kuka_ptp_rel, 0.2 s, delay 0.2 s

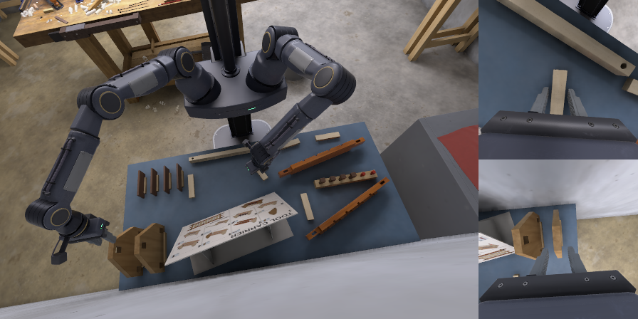R joints 25 57 1 31 -14 72 -25, 651 -502 235, 21 0 -98, 0 -100 0, 38. L joints 6 70 25 99 -61 44 -91, 406 40 16, -16 -7 -98, -42 91 0, 38. Torso joints 590. Base. Camera 786 -4 947, -43 -3 -90, 15 98 -10

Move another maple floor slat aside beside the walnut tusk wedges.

L: GRIP(0.0)
